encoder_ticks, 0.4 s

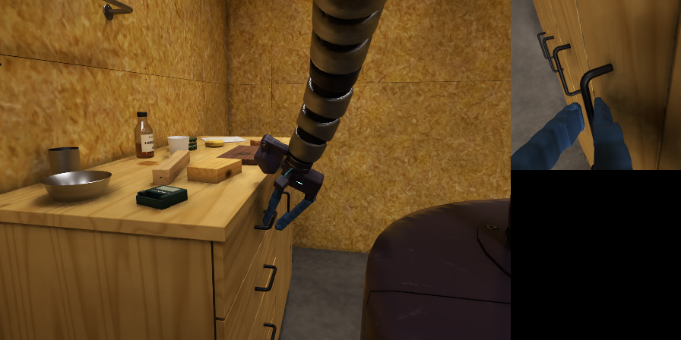R joints -51 25 27 12 21 13 -15, 694 301 52, 26 39 -88, -1 91 41, 17. Torso joints 220. Camera -113 163 369, 95 21 -21, 21 -98 -1
1464,2335,2354,2182,2284,2194,1875,17,220

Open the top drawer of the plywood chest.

1468,2334,2358,2184,2280,2194,1865,7,220
